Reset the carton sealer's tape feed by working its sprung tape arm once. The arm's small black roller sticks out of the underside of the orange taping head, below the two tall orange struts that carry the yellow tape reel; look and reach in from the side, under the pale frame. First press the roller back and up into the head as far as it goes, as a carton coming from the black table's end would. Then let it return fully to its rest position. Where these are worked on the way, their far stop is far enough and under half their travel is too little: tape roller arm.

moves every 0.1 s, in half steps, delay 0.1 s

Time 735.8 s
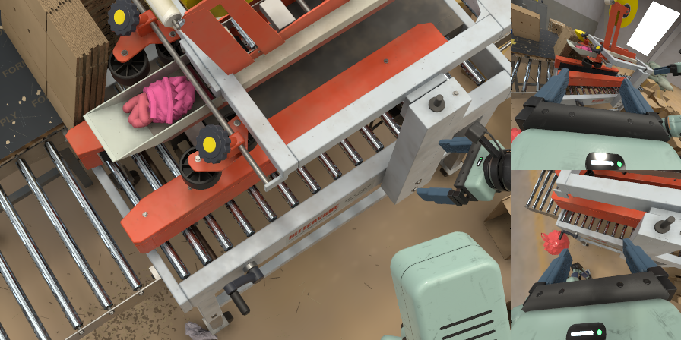C570 R568842371438573528545505589094e602821283 L478837261486507599596478515094e555827175

hold
R500504500e492502500 L500506500
R500516500e476508498 L500518500e504508513
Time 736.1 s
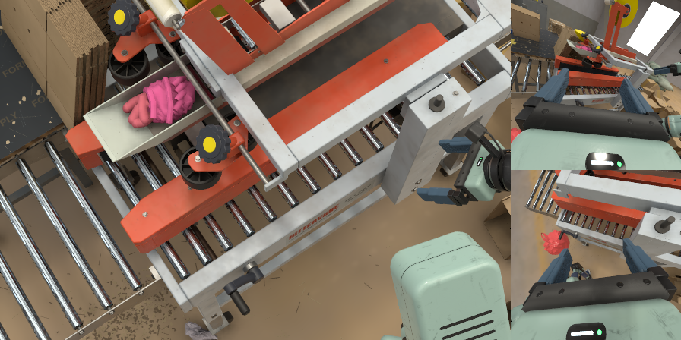C570 R568842371438573528545505589094e602821283 L478837261486507599596478515094e555827175

R500536500e465520497 L500536500e506520521
R500554500e460532499 L500554500e505530526
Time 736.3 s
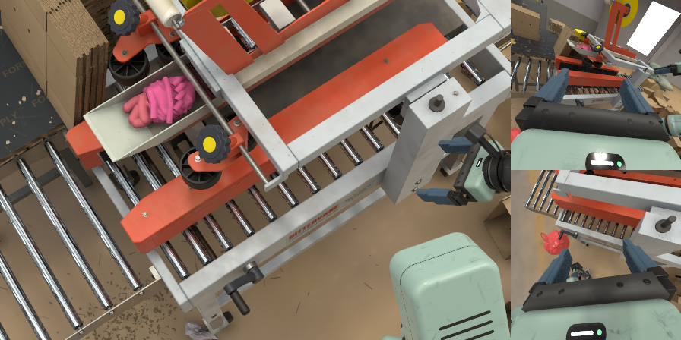C570 R568844371438573528545505589094e601822283 L478839260486507599596478515094e555827175

R500566500e462540497 L499566501e502538523
R500562500e469544499 L499562501e501544516
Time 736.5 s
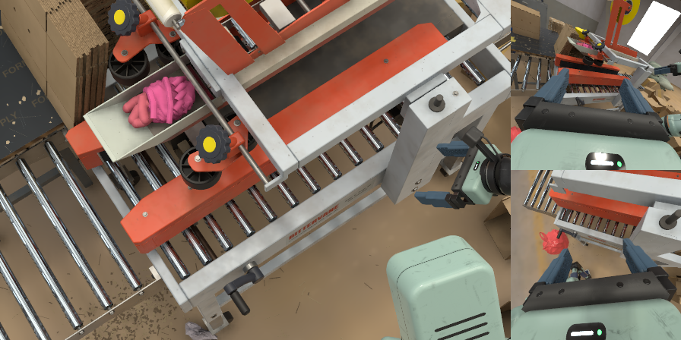C570 R568849371438573528546505589094e597824283 L478844261486507599596478515094e556829177

R497558500e473546500 L497558500e501546513
R499554501e474548502 L500552500e502548511
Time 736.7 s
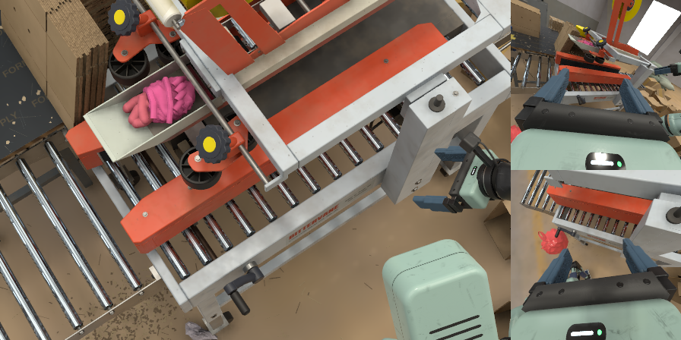C570 R568854371438573528546505589094e594828282 L478850261486507599596478515094e556833179

R500552500e473548503 L500552500e502550511
R500546500e473550506 L500548500e505550512
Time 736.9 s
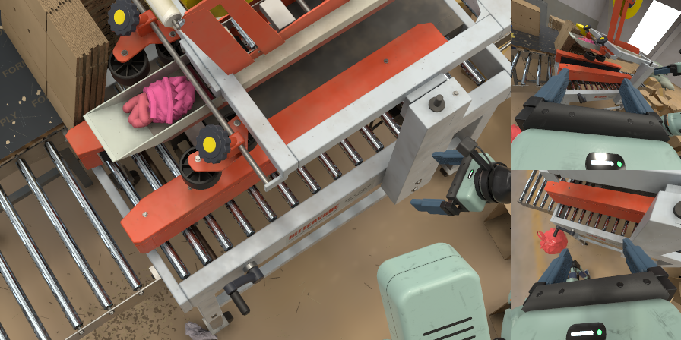C570 R567859371438573528545505589094e592832283 L478854261486507599596478515094e556837180

R501534499e473546509 L501534499e507550510
Re477530508 Le508530509
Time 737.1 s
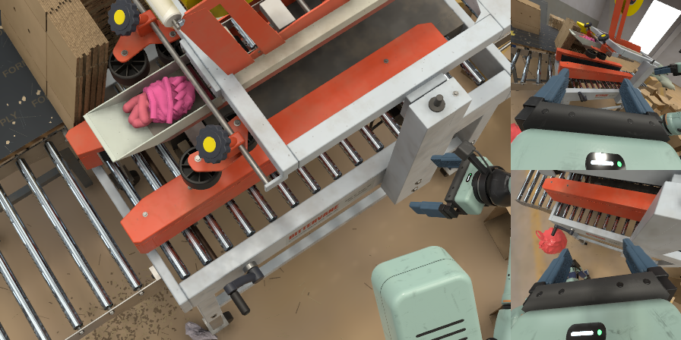C570 R567863371438573528545505589094e590836283 L478858261486507599596478515094e557841181

hold
hold
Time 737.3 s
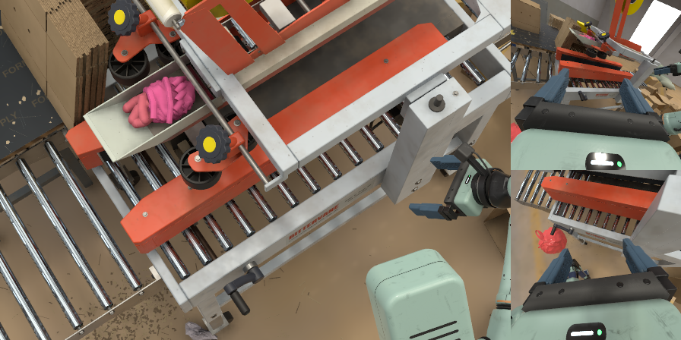C570 R568864371438573528546505589094e588840284 L478859260486507599596478515094e557845182

hold
hold
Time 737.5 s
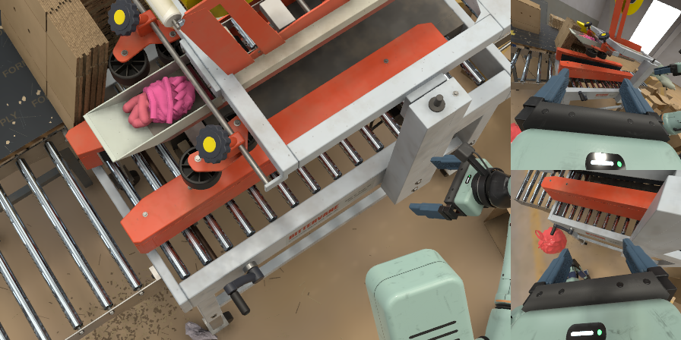C570 R568864371438573528546505589094e587840284 L478859260486507599596478515094e558845182

hold
R480502496501498510500
R458504490501496518500
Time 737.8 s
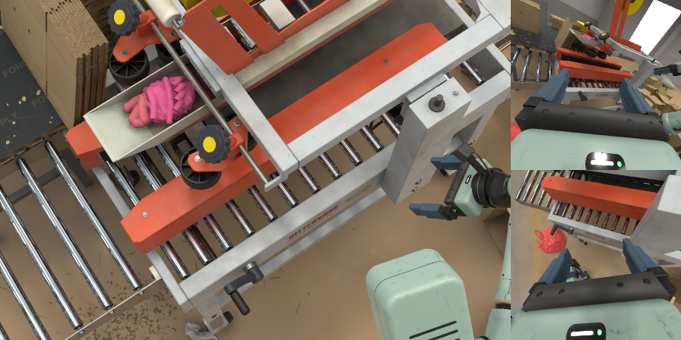C570 R568864371438573528546505589094e587840284 L478859260486507599596478515094e558845182

R427510483499496531500
R406516478497496538500
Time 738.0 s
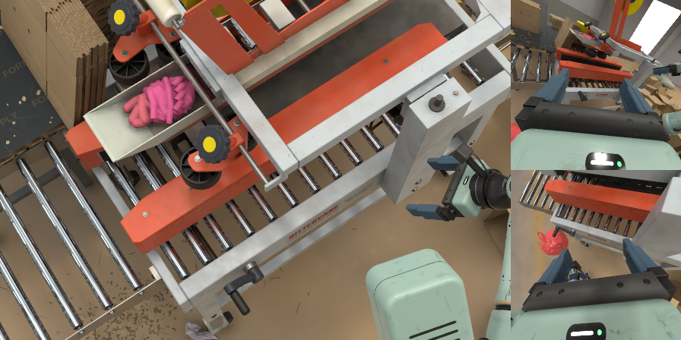C570 R565865370434570528544507589094e588840283 L478859260486507599596478515094e557845182

R389524478493498545500
R379532479487500545500
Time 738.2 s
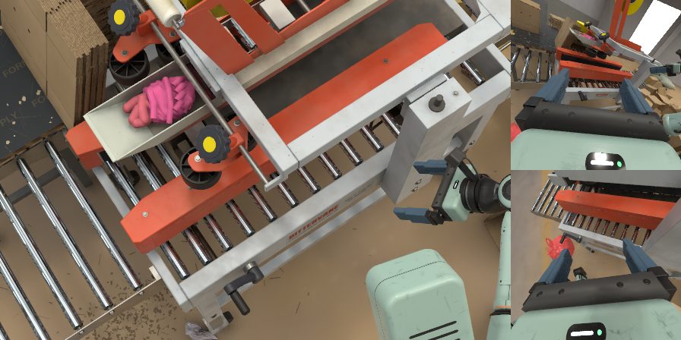C570 R557866369427563526542512590094e589841280 L478859260486507599596478515094e557845182

R376542484483506543500
R377552494479512539500
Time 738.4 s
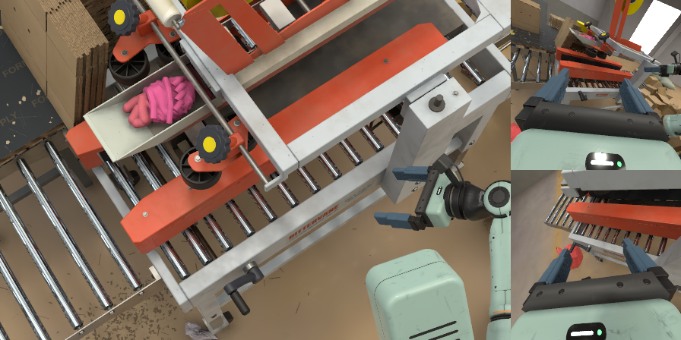C570 R547868367419553524540520590094e590842278 L478859260486507599596478515094e557845182

R382558509478518535500
R389564522475522532500
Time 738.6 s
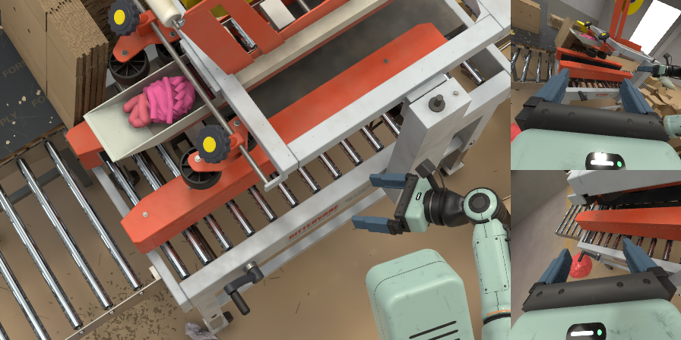C570 R536872366414545523539530587094e590842277 L478859260486507599596478515094e557845182

R401568540475528529500
R413568554476532527500
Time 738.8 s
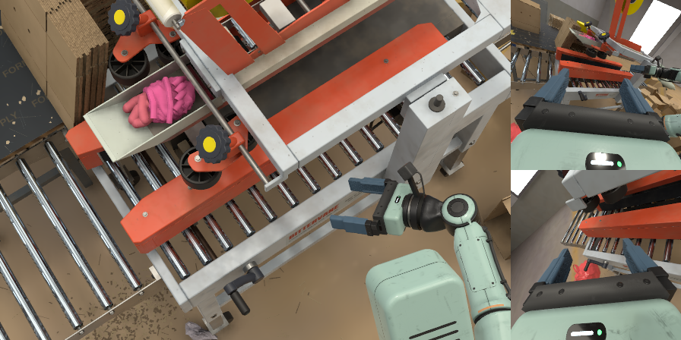C570 R527877367411538526541539582094e590842280 L478859260486507599596478515094e557845182

R427566571481534526500e484476589
R438562586485536528500e470476605
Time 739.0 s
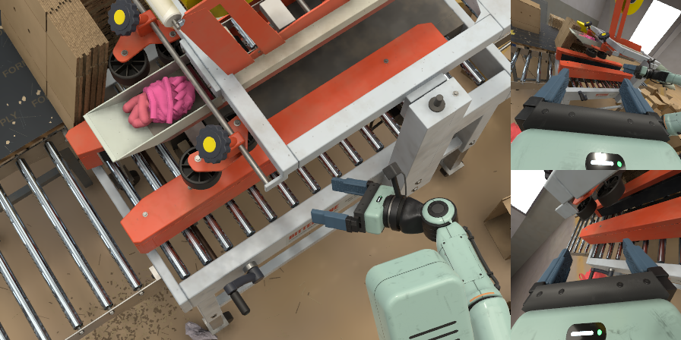C570 R519883372411533531544549575094e589840285 L478859260486507599596478515094e557845182

R450558602489536529500e446478621
R458550613493534531500
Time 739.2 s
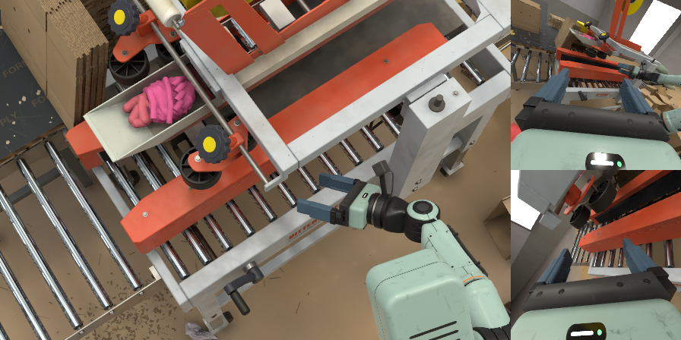C570 R513888378412527538547556568094e587838293 L478859260486507599596478515094e557845182

R467540626500532533500
R473530635507530534500
